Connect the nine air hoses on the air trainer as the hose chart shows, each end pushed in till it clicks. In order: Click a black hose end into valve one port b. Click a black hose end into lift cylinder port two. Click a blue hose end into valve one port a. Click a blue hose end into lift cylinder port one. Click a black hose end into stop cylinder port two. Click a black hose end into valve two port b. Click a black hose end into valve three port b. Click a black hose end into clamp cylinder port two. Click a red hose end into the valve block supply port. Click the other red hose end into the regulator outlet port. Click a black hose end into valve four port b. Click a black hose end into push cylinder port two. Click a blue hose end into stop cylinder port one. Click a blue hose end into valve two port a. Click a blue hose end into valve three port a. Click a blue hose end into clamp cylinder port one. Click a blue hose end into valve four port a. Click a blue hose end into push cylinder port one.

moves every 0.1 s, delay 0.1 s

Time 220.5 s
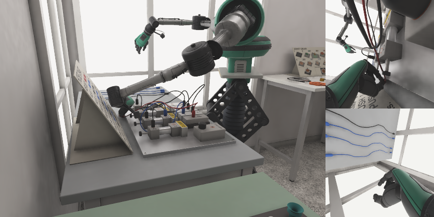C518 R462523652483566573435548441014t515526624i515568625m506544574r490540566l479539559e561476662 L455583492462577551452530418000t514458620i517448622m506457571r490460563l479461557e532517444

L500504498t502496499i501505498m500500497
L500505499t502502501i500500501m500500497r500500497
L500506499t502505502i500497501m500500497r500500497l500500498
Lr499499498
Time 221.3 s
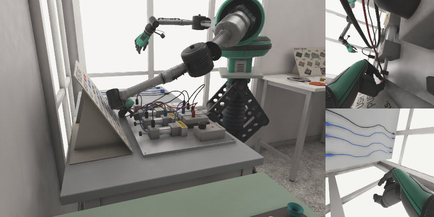C518 R462523652483566573435548441014t515526624i515568625m506544574r490540566l479539559e561476662 L454584492463577552452532418001t515465623i516442624m507456566r490459559l479459553e531518445

Lt501503501i500498501m500501503r500500502l500501502
Lm500500503r500500503l501501502
Lt501501500i500501500r500500502
L501502500499500500500t501502500i500500499m500500501
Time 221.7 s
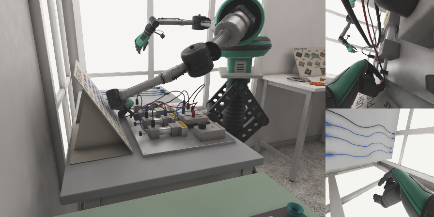C518 R462523652483566573435548441014t515526624i515568625m506544574r490540566l479539559e561476662 L454584492462577552452532418001t514465623i516441625m507456569r490459562l479460556e531518445

L501499500497500501500t501501501i500501500
L501498500495500502500
L499499499495500503500t501496499i501504499
L499500500495500504500i501504499m500500498r500499499l500500499
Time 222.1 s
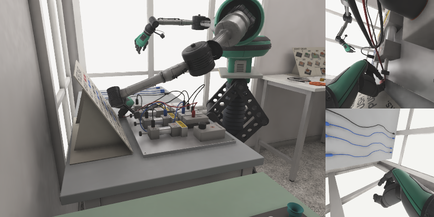C518 R462523652483566573435548441014t515526624i515568625m506544574r490540566l479539559e561476662 L454584492461579548452526417002t515466624i516442625m507456570r490459562l479460556e533516442

L499500500494500504500t500497499i500503499
L500501500494500503500t500499500i500502500
L500503500495500503500t500500501
L500505500497500502500t500501500i500501500m500500501l500500501
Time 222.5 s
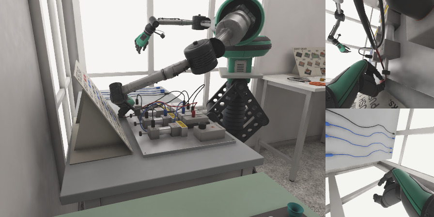C518 R462523652483566573435548441014t515526624i515568625m506544574r490540566l479539559e561476662 L454584492456580541451517415001t515465624i516442625m507456568r490458561l479460555e534514440

L500505500t500501500i500501500r500501501
L500506500499500500500t500501500m500500502
Lm500500502r500501502l501500501
Li500501500l501500501
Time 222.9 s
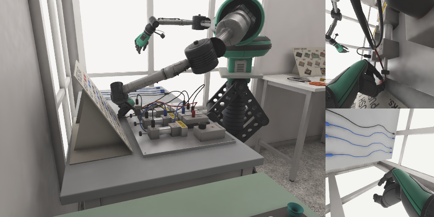C518 R462523652483566573435548441014t515526624i515568625m506544574r490540566l479539559e561476662 L454585491456580540451515414002t514466624i516442625m507456570r490459562l478460556e534514440

Li500500499m500500502l501500502
Li500499500r500500501
Ll500500501
Lr500500501
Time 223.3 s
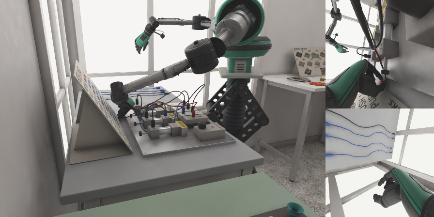C518 R462523652483566573435548441014t515526624i515568625m506544574r490540566l479539559e561476662 L454585491455580540451515414002t514466624i516441625m507456572r490460564l479460558e534514440

Lt501501500
Lm499500501
Lt502497500i501504499
Lt502494499i501506498m500500499r500500498l500500499
Lm500500497l500500498
Lr500500497
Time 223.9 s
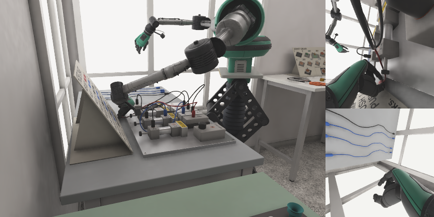C518 R462523652483566573435548441014t515526624i515568625m506544574r490540566l479539559e561476662 L454585491455580540451515414001t514466624i516442625m506456571r490460563l478460557e534514440

Lm500500497r500499498l500499498
hold
hold
L503498500
L504491500
